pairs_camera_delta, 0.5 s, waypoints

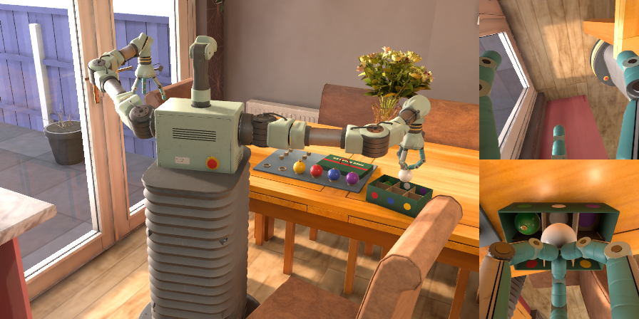R 623 35 1797, -2 93 37, 30 36 -88, 5, tips 0 -10 132, 10 5 132, -9 5 132. L -425 -291 2208, -1 93 38, 98 8 -17, 142, tips 0 82 147, 71 -41 147, -71 -41 147. Base. Camera 1619, 1 -92 -38

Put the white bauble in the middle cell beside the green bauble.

R: position x=-1 y=+24 z=+9 rotation rx=+0.5 ry=+0.0 rz=-0.1 grip=-5 thumb thumb_x=+0 thumb_y=+2 thumb_z=-1 index index_x=-2 index_y=-2 index_z=-2 middle middle_x=+3 middle_y=-1 middle_z=-2 | L: position x=+0 y=+0 z=+0 | base forward=+0 left=+0 turn_left=+0.0
